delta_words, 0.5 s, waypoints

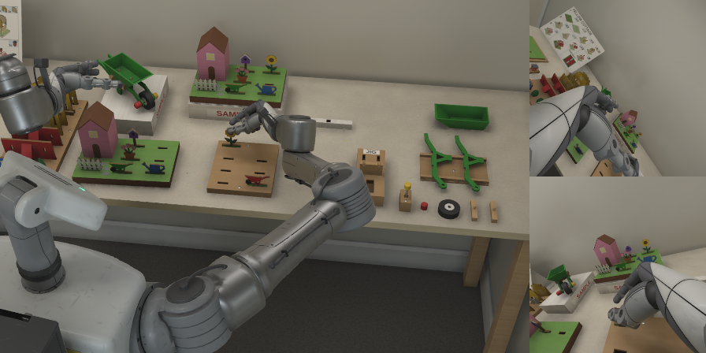R -88 1273 1522, -81 56 17, 18 -4 98, 5, tips 16 36 134, 17 65 136, 7 48 80, -11 43 71. L -341 983 1343, 83 21 51, 55 -30 -78, 104, tips 9 10 133, 25 -112 135, 6 -113 135, -11 -113 131. Base. Camera 1358, -1 69 72, 100 1 0

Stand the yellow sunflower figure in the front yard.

R left 1 down 20 tipaway 0 close 1t500500500i500500500m500500500r500500500 L right 0 B500500500
